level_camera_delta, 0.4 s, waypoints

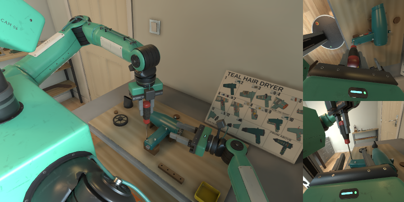R 104 475 472, -87 0 49, 49 1 87, 56. L -14 408 507, 1 100 -1, 93 0 38, 29. Base. Camera 651, 1 58 81, 100 -2 0

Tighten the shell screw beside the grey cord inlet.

R500500500500500500500 L501502502500605500471 B500500500
